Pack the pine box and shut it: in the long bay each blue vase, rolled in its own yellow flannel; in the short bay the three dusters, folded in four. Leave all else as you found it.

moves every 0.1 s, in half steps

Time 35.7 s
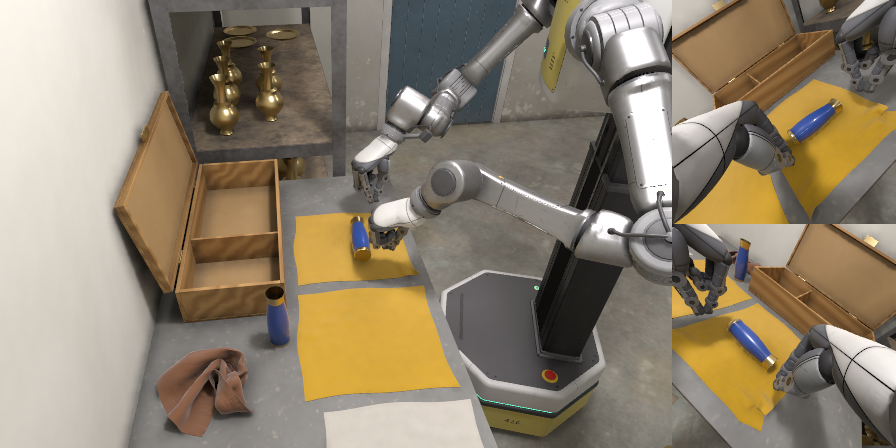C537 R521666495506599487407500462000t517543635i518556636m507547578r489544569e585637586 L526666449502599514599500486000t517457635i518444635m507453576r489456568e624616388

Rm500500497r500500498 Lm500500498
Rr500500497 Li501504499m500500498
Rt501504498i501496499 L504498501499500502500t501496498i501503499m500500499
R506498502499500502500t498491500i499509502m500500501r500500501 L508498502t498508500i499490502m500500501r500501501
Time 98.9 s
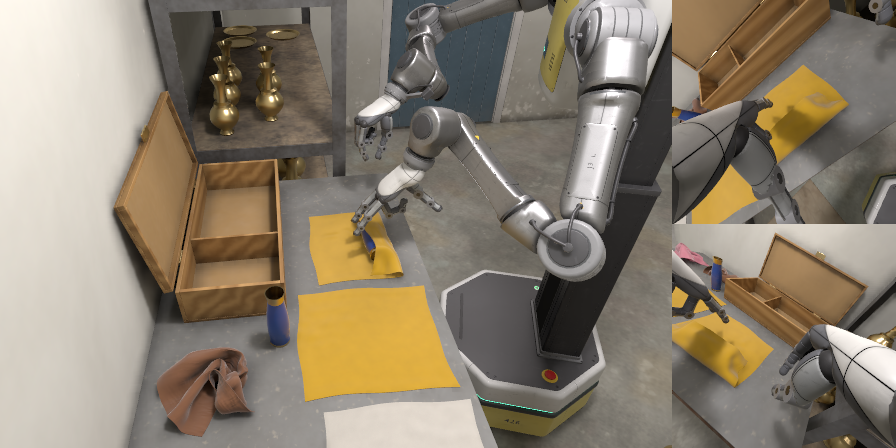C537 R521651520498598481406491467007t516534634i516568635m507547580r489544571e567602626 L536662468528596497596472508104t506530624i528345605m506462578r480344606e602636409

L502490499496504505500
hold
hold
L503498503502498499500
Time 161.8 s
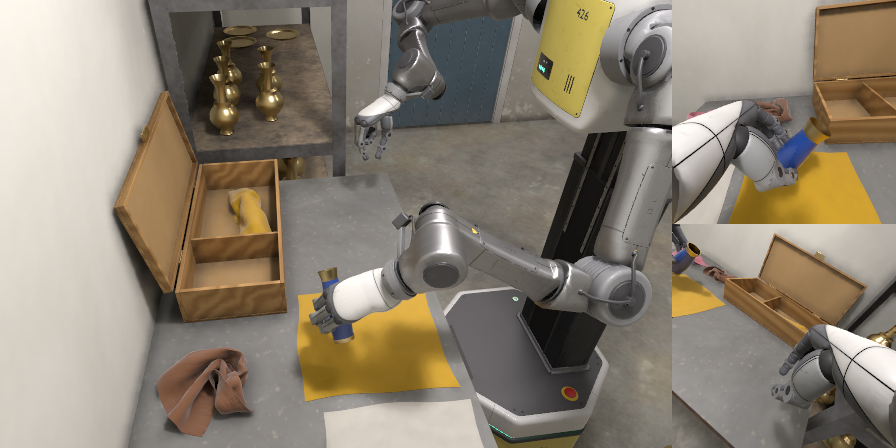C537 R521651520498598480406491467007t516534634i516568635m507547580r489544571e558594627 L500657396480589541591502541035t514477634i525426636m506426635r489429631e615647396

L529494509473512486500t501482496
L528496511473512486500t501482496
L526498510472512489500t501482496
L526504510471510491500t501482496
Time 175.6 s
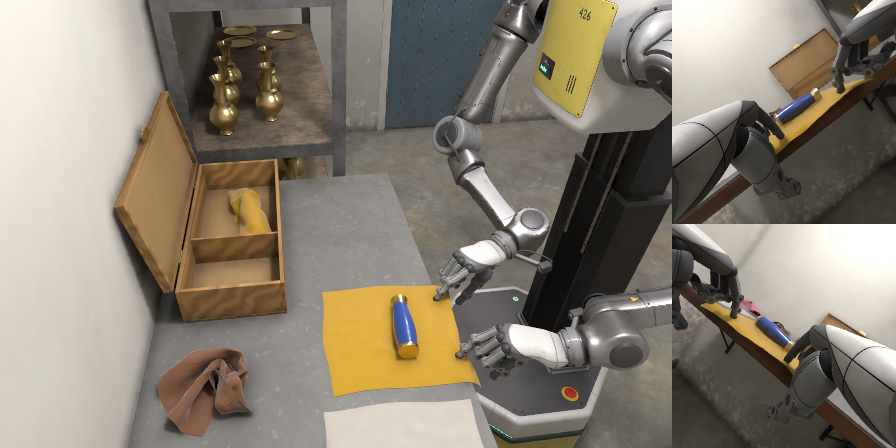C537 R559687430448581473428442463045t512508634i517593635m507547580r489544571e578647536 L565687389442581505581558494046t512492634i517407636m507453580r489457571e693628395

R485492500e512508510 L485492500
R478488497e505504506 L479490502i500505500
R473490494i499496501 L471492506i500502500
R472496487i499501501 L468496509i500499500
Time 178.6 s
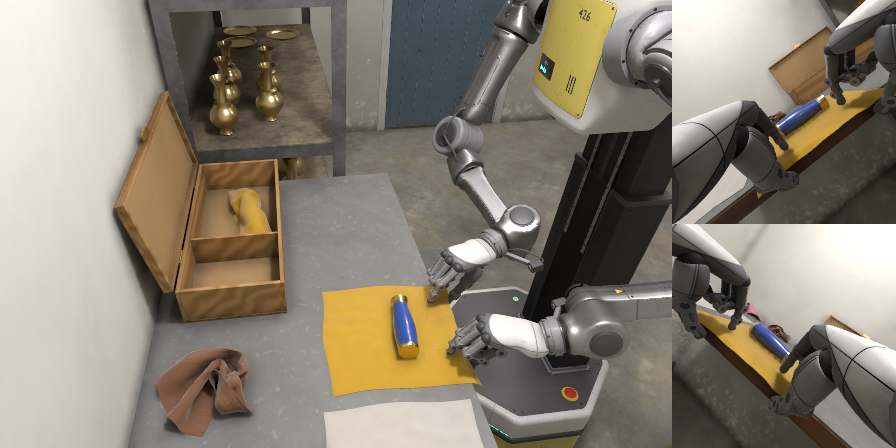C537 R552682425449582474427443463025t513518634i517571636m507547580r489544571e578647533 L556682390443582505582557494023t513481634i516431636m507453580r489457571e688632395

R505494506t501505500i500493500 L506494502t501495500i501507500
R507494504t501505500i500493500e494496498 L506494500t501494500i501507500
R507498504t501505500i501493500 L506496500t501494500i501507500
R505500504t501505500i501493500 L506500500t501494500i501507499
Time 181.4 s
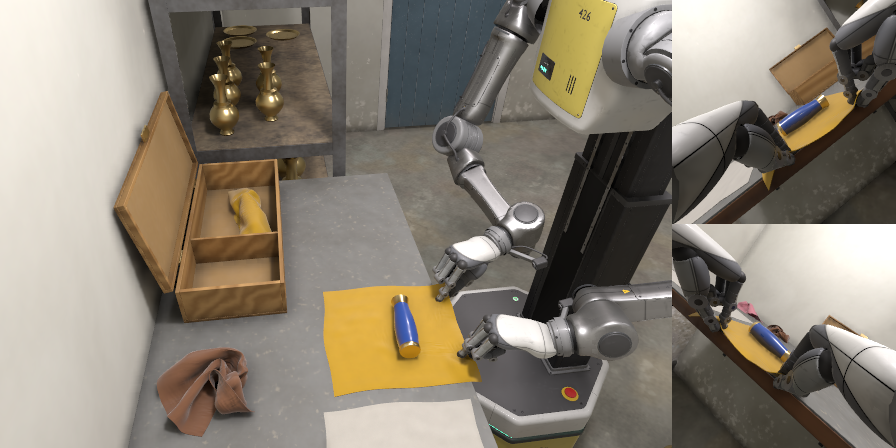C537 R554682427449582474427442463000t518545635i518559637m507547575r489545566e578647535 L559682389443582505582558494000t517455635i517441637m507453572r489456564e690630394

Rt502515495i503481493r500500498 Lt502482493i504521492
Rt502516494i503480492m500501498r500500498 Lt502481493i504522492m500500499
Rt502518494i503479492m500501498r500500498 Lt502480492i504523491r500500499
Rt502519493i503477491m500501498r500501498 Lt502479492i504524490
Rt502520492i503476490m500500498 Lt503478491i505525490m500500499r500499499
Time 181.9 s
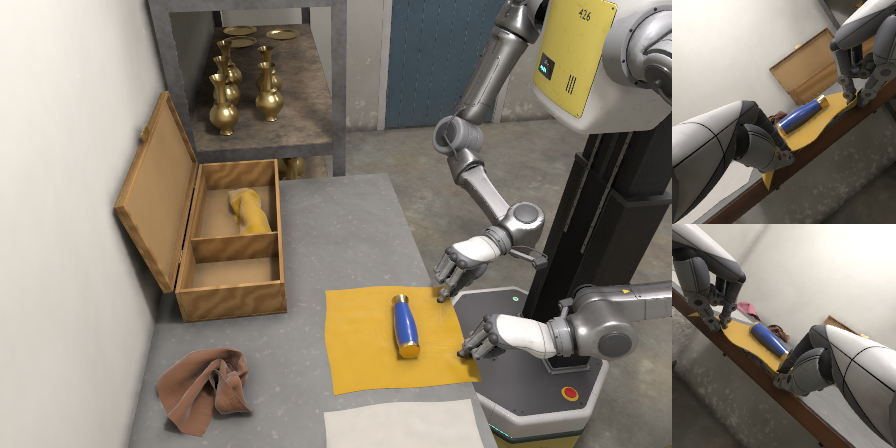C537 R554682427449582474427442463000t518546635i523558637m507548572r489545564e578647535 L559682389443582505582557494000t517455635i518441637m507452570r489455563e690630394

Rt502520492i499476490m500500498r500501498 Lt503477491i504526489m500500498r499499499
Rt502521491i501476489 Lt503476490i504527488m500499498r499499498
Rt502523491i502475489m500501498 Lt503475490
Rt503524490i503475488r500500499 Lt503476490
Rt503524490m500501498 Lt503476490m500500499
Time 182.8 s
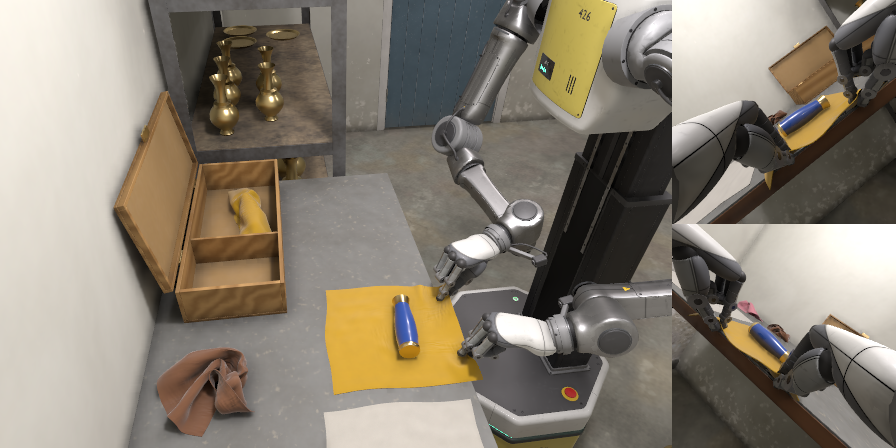C537 R554680427451583474426445462000t518545635i519557636m507549568r489547561e578647535 L559680389445583505583555494000t518455635i518441636m507451568r488454560e690630394

R492464500504504487500t503524490 L491464503502500486500t503476490
R486458498504504480500t503524490e476484489 L485458502504500480500t503476490
R480458498503502476500t503524490e456472487 L482458499505502476500t503476490
R473462498504502474500t502524490e449466489 L476462497506502475500t503476490
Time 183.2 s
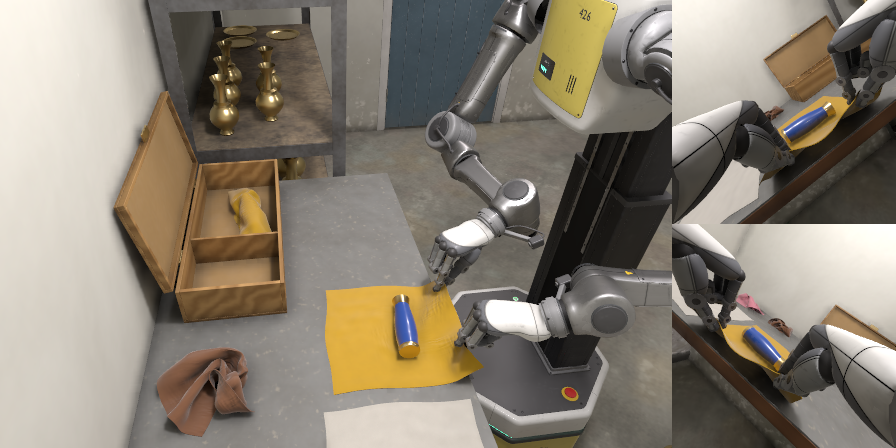C537 R551673426462590477418456463000t518545635i519557636m507549568r489547561e573644533 L556673389456589507589545495000t518455635i518442636m507451568r488454560e687625385

R471466500502502473500t502524490e451464489 L471464498508502475500t503476490
R468468501502504473500t502524490e450464491 L470468497508502475500t503476490
R466472500501504475500t502524490e450462491 L468472496508500475500t503476490
R463474497501504475500t503524490e450458491 L462474495506500475500t503476490
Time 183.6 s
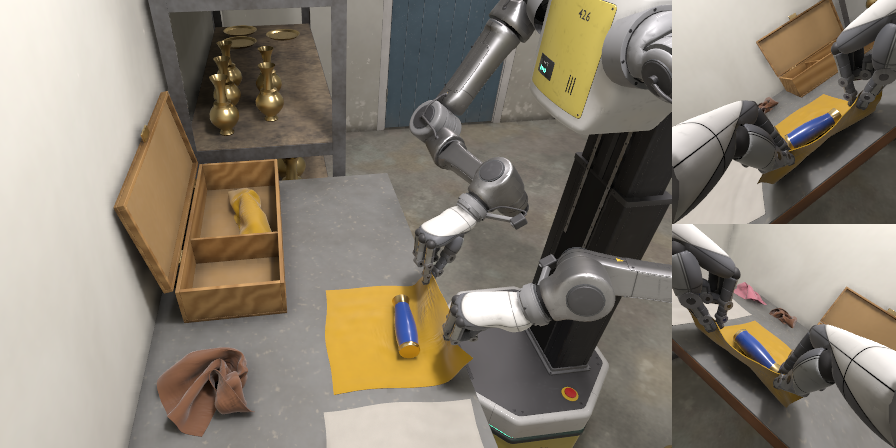C537 R544667425482596480410475464000t518545635i519557636m507549568r489547561e562636532 L549667388476596514597525496000t517455635i518442636m507451568r488454560e674617369

R459476496502506473500t503524490e450454491 L457476495506498475500t503476490
R459480498502506473500t503524490e452452494 L457480495508498473500t503476490
R458486500500506473500t503524490e456454495 L459484496508498473500t503476490
R461490499500506473500t503524490e470466497 L462490495506498475500t503476490
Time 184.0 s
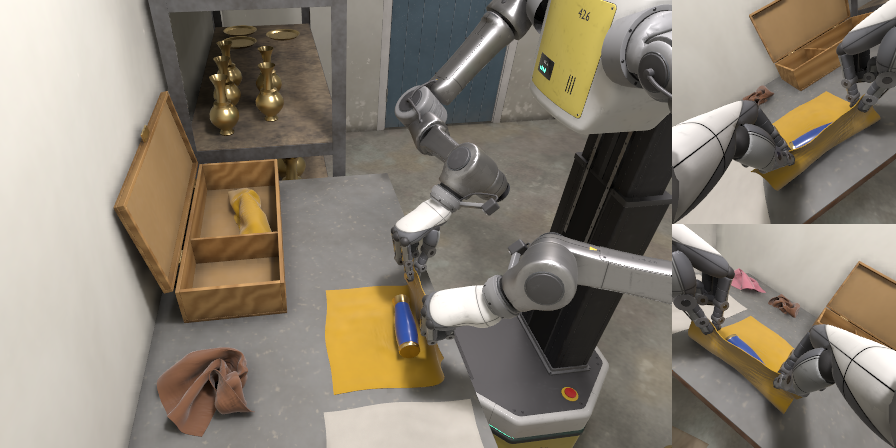C537 R535664424501598481405495468000t518545635i519558636m507549568r489547561e552627531 L541663387495598519600506498000t517455635i518442636m507451568r488454560e657608358

R465496500499506475500t503524490e483480493 L466496496506496475500t503476490
R468502501501506475500t503524490 L468500495508496475500t503476490
R471506500502504473500t503524490 L470504495508496475500t503476490
R471510500500504473500t503524490e486480492 L471508498506496475500t503476490
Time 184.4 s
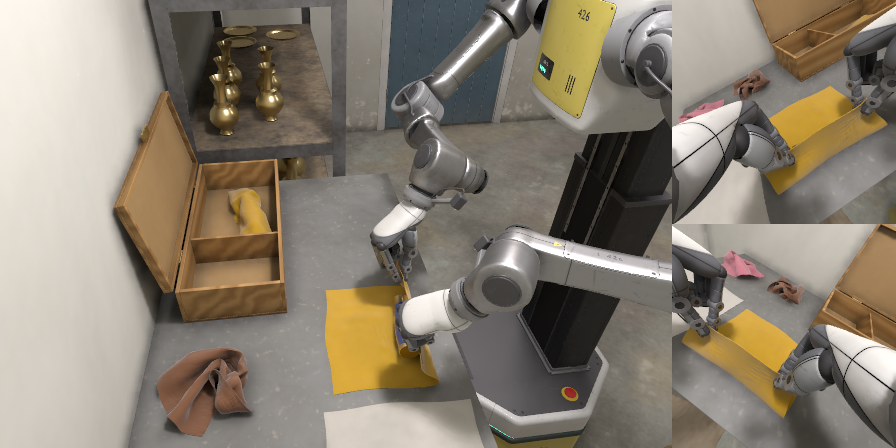C537 R529665424520596481405514472000t518545635i519558636m507549568r489547561e549623530 L534665386513596524599486501000t517456635i518442636m507451568r488454560e641604354

R471512500499506475500t503524490e477468493 L471510498506496475500t503475490
R473514500501506475500t503524490e481470488 L473514498506496475500t503475490
R477518501501506475500t503524490e484472485 L475518499503498476500t503475490
R481520501503506478500t503524490e484470485 L479520500503498478500t503475490
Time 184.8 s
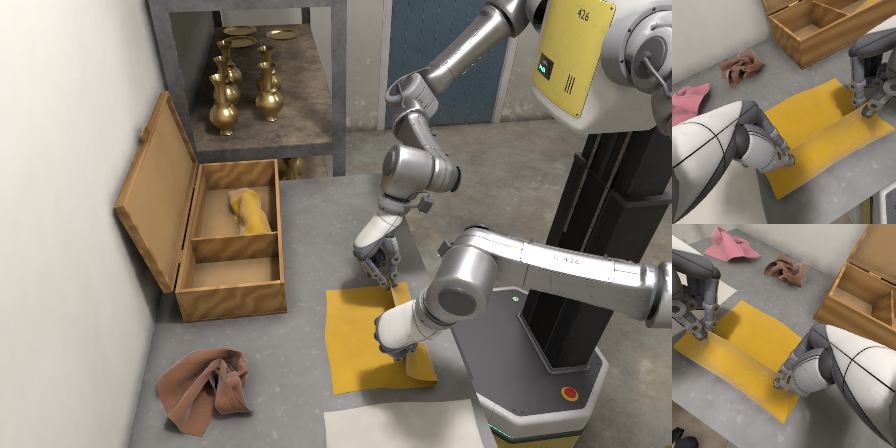C537 R524669423537591481408532476000t518545635i519558636m507549568r489547561e545618528 L529668385530591528595468502000t517456635i518442636m507451568r488454560e627604354

R483520501502506480500t503524490e488476484 L484518499502498480500t503475490
R489516501500504485500t503524490e494484486 L489516501502498486500t503475490
R493508502500502492500t503524490e495484490 L494510500500498492500t503475490
Rt503524490e495488490 L499502502499498496500t503475490
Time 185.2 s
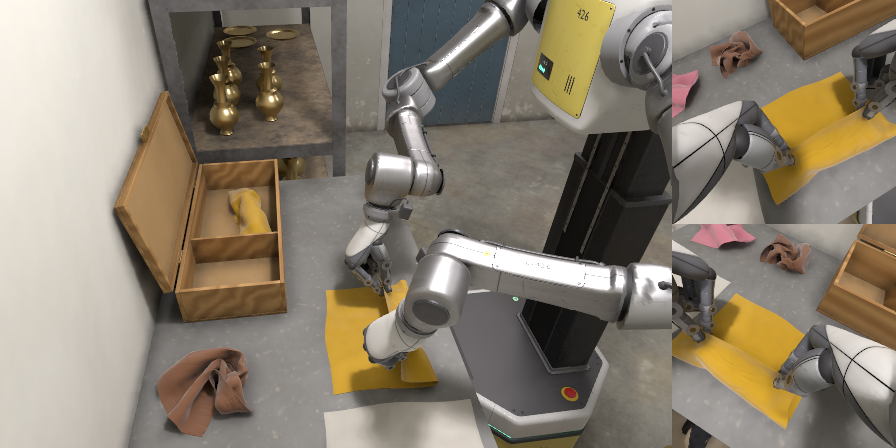C537 R522672423545587481411541479000t518545635i518558636m507549568r489547561e543613526 L527672385538587530591459503000t517456635i518442636m507451568r488454560e619606356

Rt503524490 Lt503475490
R501498502500500500500t503524490 L501498502t503475490
Rt503524490 Lt503475490
Rt503524490 Lt503475490
Rt503524490 Lt503475490
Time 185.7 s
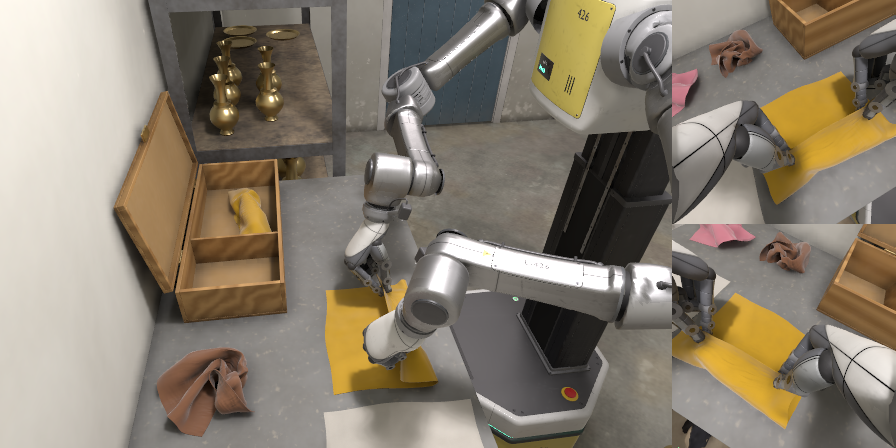C537 R522672423545587481411541479000t518545635i518558636m507549568r489547561e543613526 L527672385539587530591459504000t517456635i518442636m507451568r488454560e618606356

Rt503524490 Lt503475490
Rt503524490 Lt503475490
Rt503524490 Lt503475490
Rt503524490 Lt503475490
Rt503524490 Lt503475490
Rt503524490 Lt503475490
Rt503524490 Lt503475490
Rt503524490i504474488 Lt503475490
Rt502518493i503479492m500499502r500499501 Lt502481492i504520491m500500502r501501501
Rt500503497i500494497m500498507r500497506 Lt500496497i501506497m500501506r501501505
Rt498491499i498507499m500500508r500498507 Lt499508499i499490500m500503509r501503510
Rt498489499i498514500m500499510r500500507 Lt498511499i499490499m500501510
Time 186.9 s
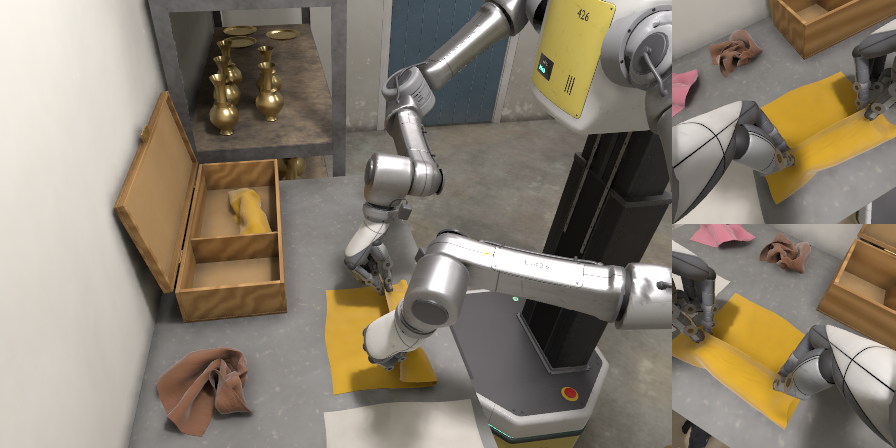C537 R522672423545587481411541479000t517541635i518557636m507547574r489544565e543613526 L527672385539587530591459504000t517457634i517441636m507453573r489455565e618606356

Rt499490500i498517500m500500506r500499506 Lt498512500i499489500r500501506
Rt499494500i499508499m500500502 Lt499506500i499495500m500500502
Rt500499500i500501500m500500501 Li500499500m500500501
Ri500497500 Lt500499500
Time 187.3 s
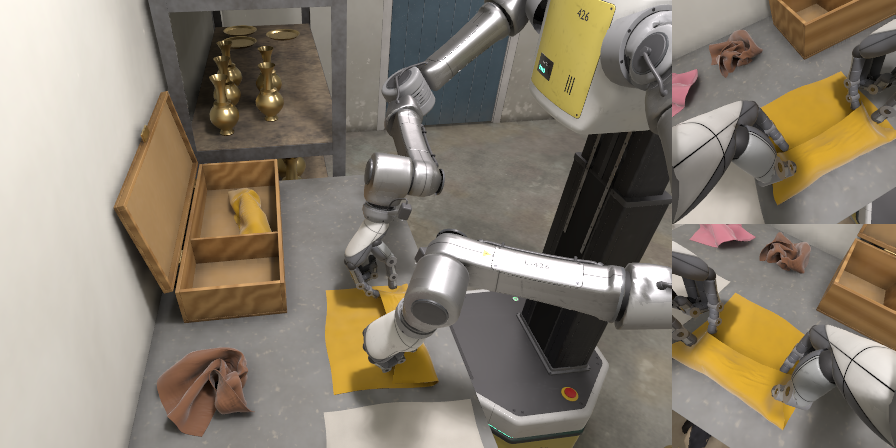C537 R522672423545587481411542479010t516533634i516570635m507548579r489543571e543613526 L527672385539587530591459504009t516467634i517432635m507453579r490456571e618606356

hold
hold
hold
R498502501499500504500 L499500502499500502500
R490504497500500508500e495486490 L496502501499500504500
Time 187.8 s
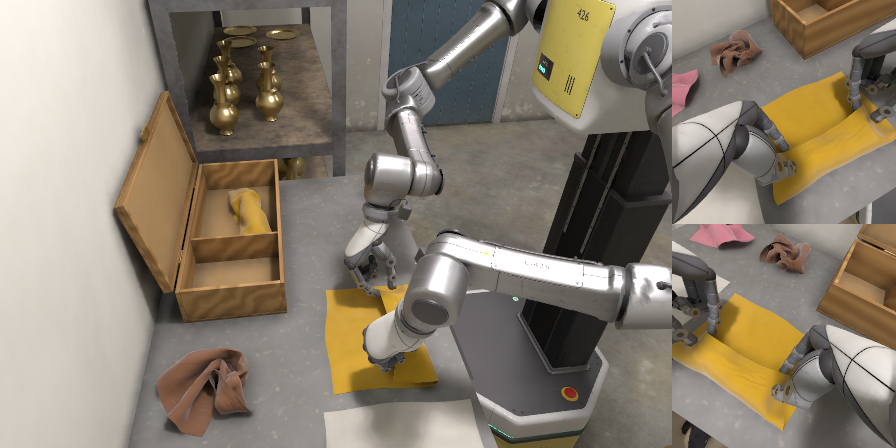C537 R521672423544588481411541479008t516533634i516568636m507547580r489543571e543613526 L527672385538587530591459504008t516467634i517432635m507453580r490456571e618606357

R482506497499498516500e488478492 L491504502498502508500
R473504500497498522500e492486498 L487504500498502512500
R469494505498498529500e494494506 L485504502498500514500
R471478512496496532500e489494515 L483502501497500516500
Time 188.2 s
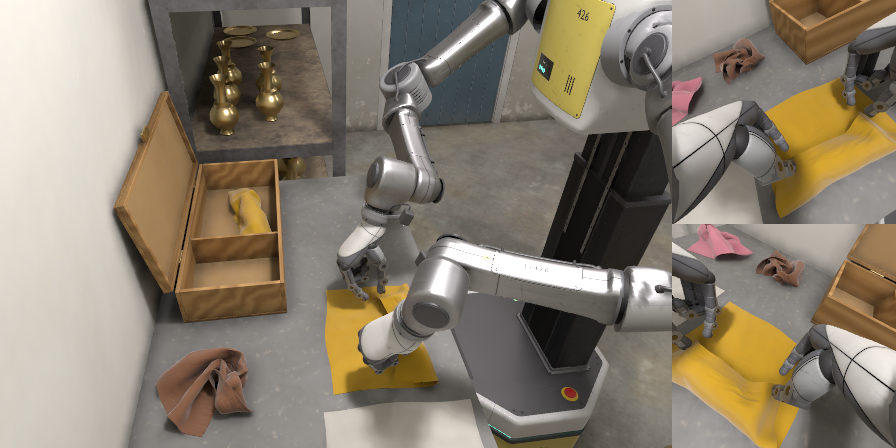C537 R516673422534592481407529478008t516533634i516568636m507547580r489543571e541610526 L524673384533590529593465503008t516467634i517432635m507453580r490456571e619608357

R485456523498492529500 L485500500497500516500
R500438535498490520500 L486496498497500518500
R514436550499492516500 L488494498495500517500
R523442563500492515500 L490488499495500515500
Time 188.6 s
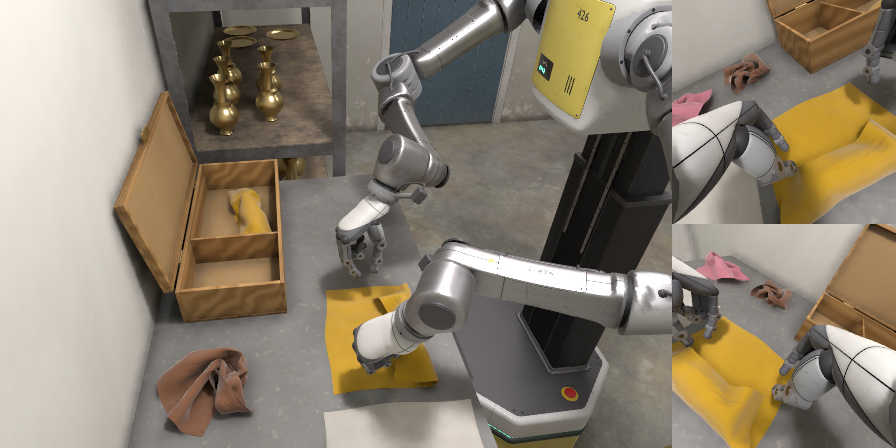C537 R513662429515597481405509472008t516533634i516568636m507547580r489543571e536608536 L520674384521594526597478504008t516467634i517432635m507453580r490456571e621610358

R527452575501492511500 L490472497493500515500
R528464581499494510500 L493458496493498515500
R526476581500496508500 L499456502492498512500
R522486578502498507500 L506460508490498512500
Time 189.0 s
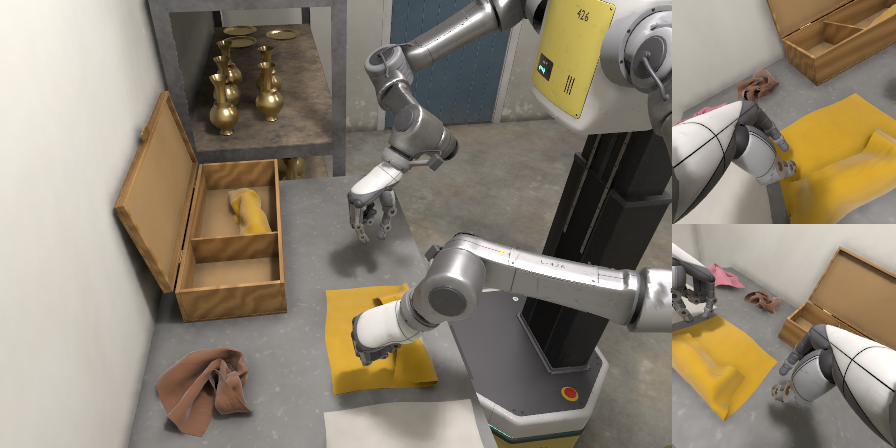C537 R518654445507598480405500467008t516533634i516568636m507547580r489543571e533608553 L517667383511597522599488505008t516467634i517432635m507453580r490456571e625609357

R520492577501498504500 L511462514490496514500
R520494579501498504500 L515464519490496512500
R519494581500500506500 L518468522488498511500
R517494582500500506500e509498574 L520472523488498511500
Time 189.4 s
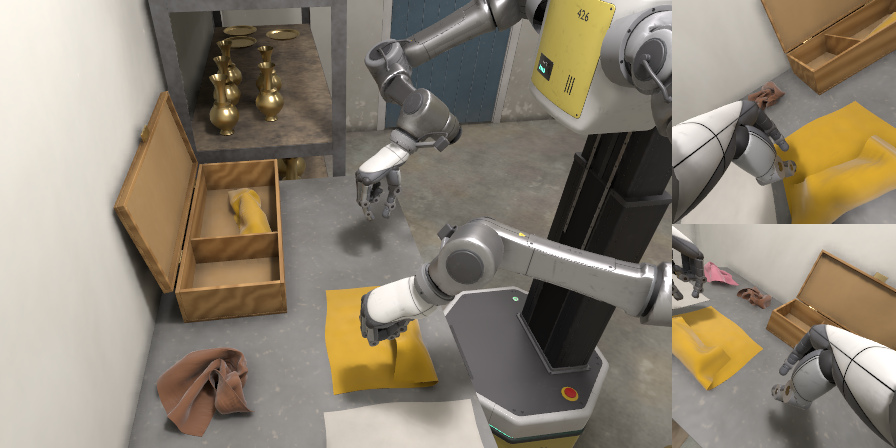C537 R521652461502598480406495467008t516533634i516568636m507547580r489543571e535610569 L520659386502599514600497508008t516467634i517432635m507453580r490456571e630610357

R516496584501500504500e512494577 L522476525488496511500
R516496584501500504500e516494578 L523480526489496509500
R516496586500500506500e521496582 L527484527489498509500
R516498586500500506500e525494583 L529484530489498509500
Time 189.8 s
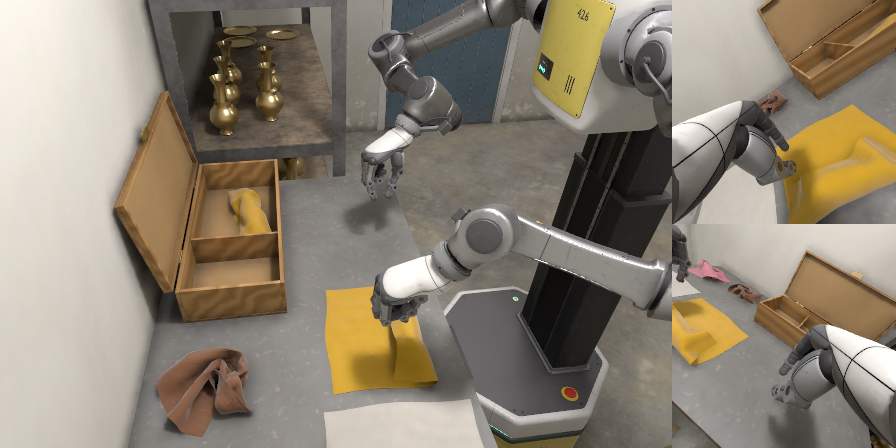C537 R524652479497598480406491467008t516533634i516568636m507547580r489543571e538609587 L524655390494600505599506511008t516467634i517432635m507453580r490456571e635613358

R514498579501500504500e527490577 L529486528491498510500
R510498570501500504500e528488567 L526490525491496508500
R508498550e521490548 L519494518494498506500
R505500531e512494529 L513498512497500503500
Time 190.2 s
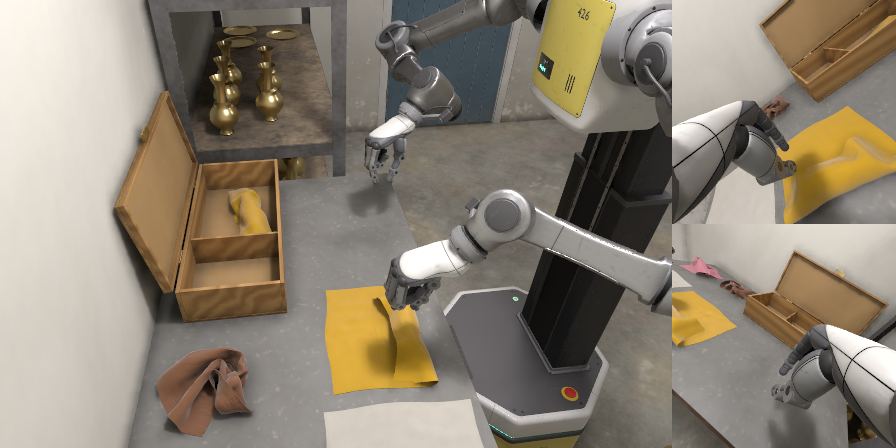C537 R526651493494598480406487467008t516533634i516568636m507547580r489543571e544607601 L529653395488599499598512512008t516467634i517432635m507453580r490456571e640617361

R502500513e505496512
Re501498504
hold
hold
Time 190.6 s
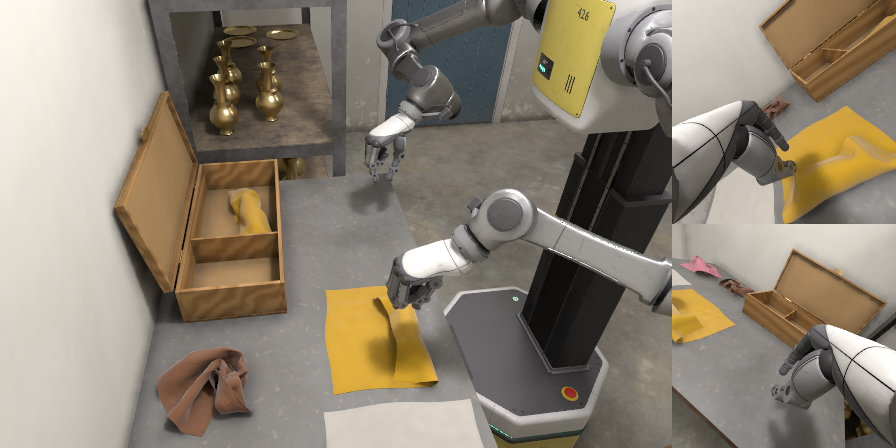C537 R526652495494598480406488467008t516533634i516568636m507547580r489543571e545607603 L529653395487599499598513512008t516467634i517432635m507453580r490456571e641617361

R501498502499500502500 Li500499500
Lt501493500i499488501m500500506r500501501
Lt506468494i500456498m498488535r499501517
Lt511446481i504432485m496442555r496473552
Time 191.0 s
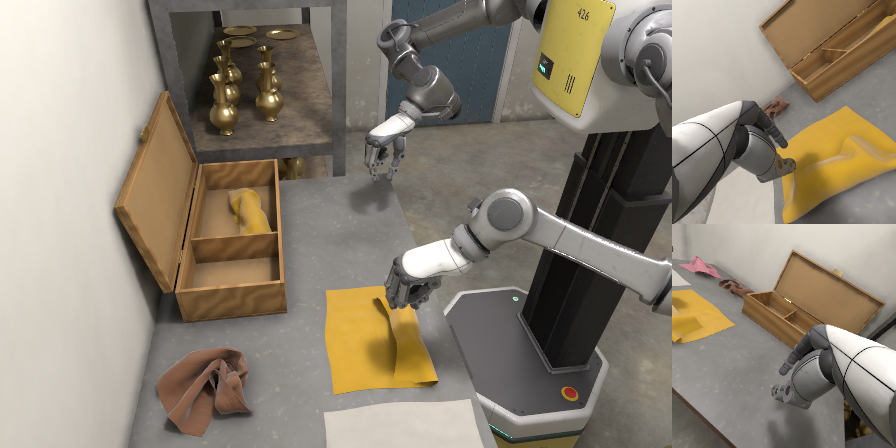C537 R526651495494598480407487467008t516533634i516568636m507547580r489543571e545607603 L529653395487599499598513512007t517458634i516418637m507453590r489458575e641617361

Lt513439469i511431472m494394531r493417551
Lt509459474i510458475m500394495r493394520
Lt506477481i508482485r495417488
Lt502493493i504493493r499463481
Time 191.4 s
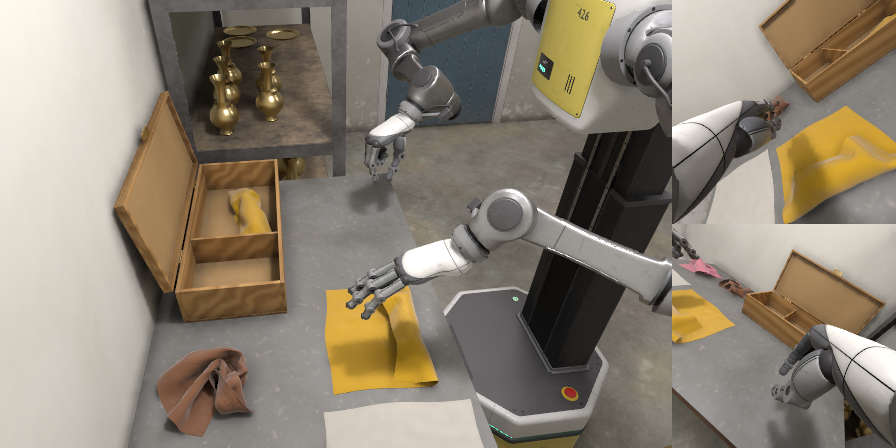C537 R526651495494598480407487467008t516533634i516568636m507547580r489543571e545607603 L529653395487599499598513512037t529401607i526351611m503346621r482369624e641617361

Lt501496496i502495494m501494494r500489490
Lm501506506r500495495
Lr499495495
Lm501508508r500498498
